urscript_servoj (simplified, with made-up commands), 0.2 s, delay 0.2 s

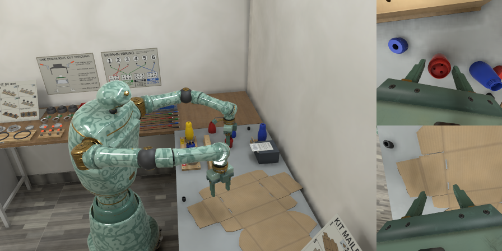R joints 113 5 -109 37 -103 105 -140, 682 -117 110, 0 0 -100, 68 73 0, 66. L joints 104 50 -96 70 123 -101 54, 609 395 44, 0 0 -100, -6 100 0, 66. Torso joints 210. Base. Camera 941 -1133 1045, -31 81 -49, 94 32 -6
right: servoj([1.9740, 0.0807, -1.8941, 0.6480, -1.8053, 1.8266, -2.4381])
right: rq_move(102)
left: servoj([1.8080, 0.8811, -1.6707, 1.2257, 2.1468, -1.7656, 0.9474])
left: rq_move(102)
set_torso([0.210])
set_base([0.000, 0.000, 0.0000])

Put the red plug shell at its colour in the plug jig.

left: servoj([1.8089, 0.8813, -1.6709, 1.2251, 2.1486, -1.7675, 0.9478])
left: rq_move(229)
set_base([0.000, 0.000, 0.0001])
